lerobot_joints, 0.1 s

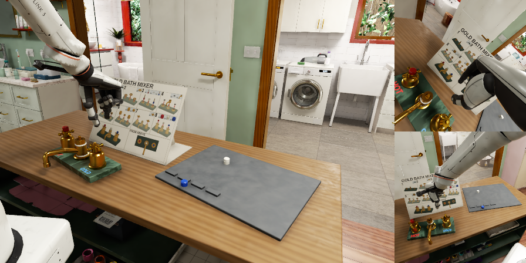R joints -4 10 121 -54 13 58, 654 31 171, 9 -1 -100, 98 -17 9, 24, tips 22 35 177, 22 99 178, 9 62 105, -14 58 94, -31 56 85. Torso joints 547. Base. Camera -191 -369 464, 93 6 -36, 8 -100 2
{"j1.pos": -4.4, "j2.pos": 10.1, "j3.pos": 120.9, "j4.pos": -54.2, "j5.pos": 13.5, "j6.pos": 57.6, "grip.pos": 18, "thumb_x.pos": 21.5, "thumb_y.pos": 34.8, "thumb_z.pos": 177.0, "index_x.pos": 21.7, "index_y.pos": 99.0, "index_z.pos": 178.2, "middle_x.pos": 9.2, "middle_y.pos": 61.7, "middle_z.pos": 105.0, "ring_x.pos": -14.0, "ring_y.pos": 57.6, "ring_z.pos": 93.8, "little_x.pos": -30.5, "little_y.pos": 55.7, "little_z.pos": 84.7, "t1.pos": 546.9, "forward.pos": 0.0, "left.pos": 0.0, "turn_left.pos": 0.0}

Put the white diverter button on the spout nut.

{"j1.pos": 1.1, "j2.pos": 8.2, "j3.pos": 122.9, "j4.pos": -40.0, "j5.pos": 11.4, "j6.pos": 40.7, "grip.pos": 18, "thumb_x.pos": 22.0, "thumb_y.pos": 35.0, "thumb_z.pos": 176.8, "index_x.pos": 21.5, "index_y.pos": 98.4, "index_z.pos": 178.1, "middle_x.pos": 9.1, "middle_y.pos": 62.0, "middle_z.pos": 104.6, "ring_x.pos": -14.0, "ring_y.pos": 57.6, "ring_z.pos": 93.9, "little_x.pos": -30.3, "little_y.pos": 55.8, "little_z.pos": 84.7, "t1.pos": 546.9, "forward.pos": 0.2, "left.pos": 0.0, "turn_left.pos": 0.0}
